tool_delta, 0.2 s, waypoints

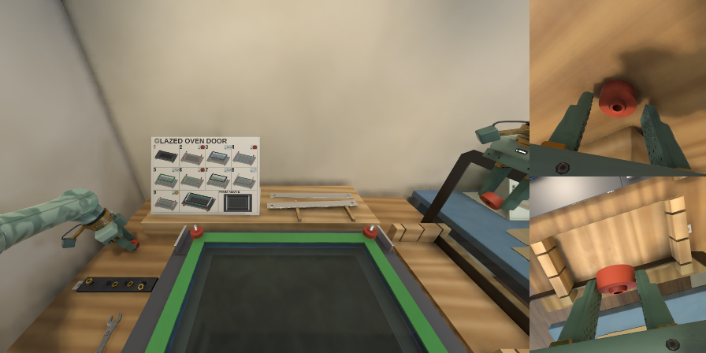R 507 232 309, 0 100 0, 7 0 100, 36. L -480 516 429, 23 96 19, -63 0 77, 50. Base. Head 0 30. Camera 534, 0 50 87, 100 0 0

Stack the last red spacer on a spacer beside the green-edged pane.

R500500500500500500495 L502500509500500500500 B500500500
